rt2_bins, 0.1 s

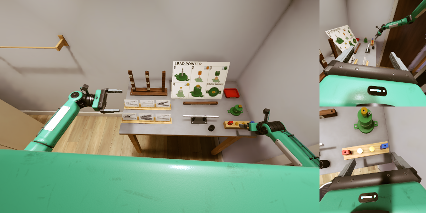R 521 -570 114, 49 -11 -86, 2 -99 14, 110. L 521 246 329, 8 -99 -7, -100 -8 -6, 110. Base. Camera 124 3 912, 54 3 -84, 6 -100 0

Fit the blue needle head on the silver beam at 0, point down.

0 129 122 130 128 128 128 93 128 128 128 128 128 128 0 128 128 128
